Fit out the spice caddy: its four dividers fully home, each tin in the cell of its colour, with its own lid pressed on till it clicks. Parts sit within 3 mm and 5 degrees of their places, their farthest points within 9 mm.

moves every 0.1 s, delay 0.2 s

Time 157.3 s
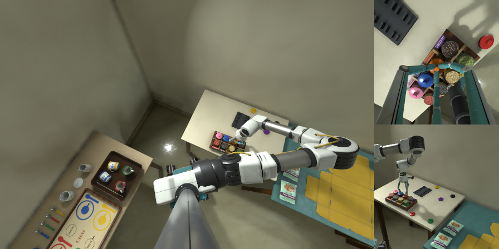C569 R590762321501600501474501403008t500491698i510506698m491505698e637630276

R499501499t500498501i502501501m498501501
R499499499t500497501i502501501
R499497499t500496501i503502501m497502501
R499492499t500489501i509505501m491505501
R501487500t500487501i510506501m490507501
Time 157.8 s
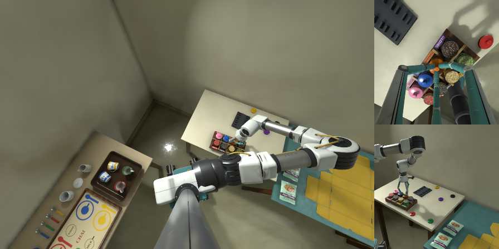C569 R589762320500600500474500403011t500490698i511506697m490506697e636629274

R512482504500502500500t500492501i505503501m494504501
R527482508500503500500t500499501i500501501e497483482
R545489514500505500500
R556498517500505500500t500501500
R563505520500506500500
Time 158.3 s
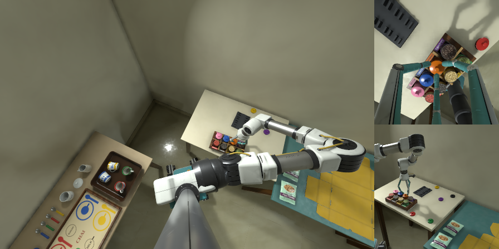C569 R592757320501600500473500404034t500476700i520512699m480512699e634625271

R565509521500506500500
R565510520500507500500
R565511520501506500500
R565511520501506499500e505520505
R565511520501506499500e505523508
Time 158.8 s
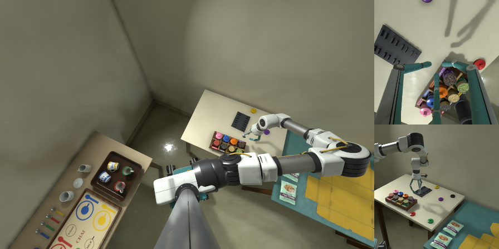C569 R617759329500600499465499406033t500477700i520512700m480512699e634623268

R564511521500507499500e505526512
R564512520500507499500e504528516
R563513520500506499500e504533519
R561515519501506499500
R551516516501505499500
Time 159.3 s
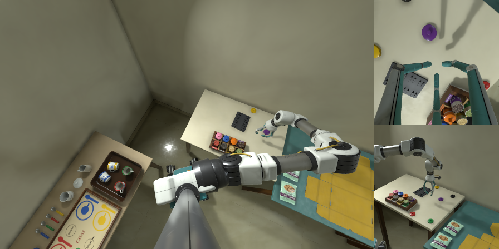C569 R645764338500600499456499410033t500477700i520512700m480512699e636632271

R538516512
R521511507
R509505503501501499500
hold
hold
